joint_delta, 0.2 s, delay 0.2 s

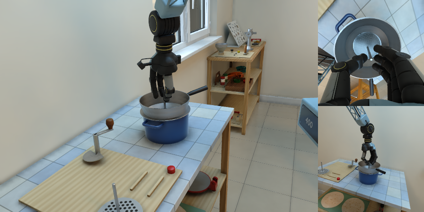R joints 12 32 -31 113 23 32 8, 561 -400 180, 7 -15 -99, 42 -89 16, 18, tips 0 -22 176, 30 15 177, 0 19 178, -30 15 177. Torso joints 589. Camera 463 507 520, 12 -91 -39, -99 -10 -7

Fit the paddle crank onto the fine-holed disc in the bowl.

R443489485467456543528528t500485500i500518500m500514500r500518501
